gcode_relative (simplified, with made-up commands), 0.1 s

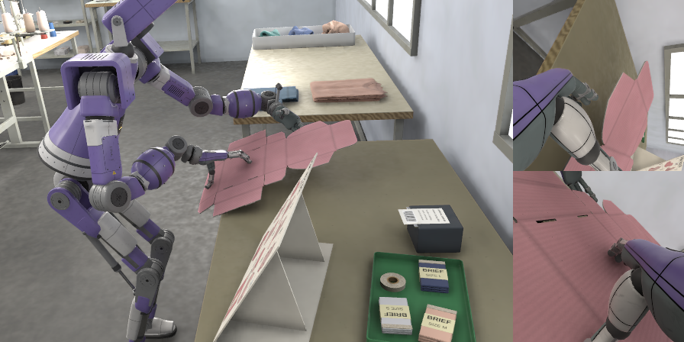R 396 6 791, 44 1 -90, 83 38 41, 96, tips 14 -36 106, 21 130 107, 4 130 108, -13 131 104. L 609 234 902, -2 -99 14, -82 10 57, 96, tips 15 12 123, 21 -104 125, 4 -106 126, -13 -107 122. Base. Camera 627 -1618 1579, -8 90 -43, 100 6 -5

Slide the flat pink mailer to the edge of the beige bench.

G4 P0
